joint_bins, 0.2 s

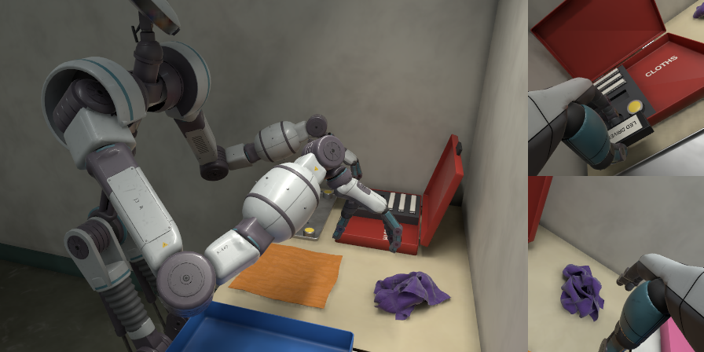R joints 65 25 -51 113 23 -98 55, 695 -16 210, 0 0 -100, 100 0 0, 119, tips 21 -14 152, 30 130 154, 6 130 155. L joints 11 34 30 110 45 -78 -12, 541 586 96, 2 0 -100, -100 0 -2, 30, tips 22 -32 153, 30 -83 154, 6 -83 154. Torso joints 510. Base. Camera 785 -1063 802, -30 87 -38, 94 33 0

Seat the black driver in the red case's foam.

128 128 128 128 128 128 128 255 128 128 128 128 128 128 128 128 128 144 131 116 113 124 131 128 33 128 128 128 128 128 128 128 128 128 129 128 128 128
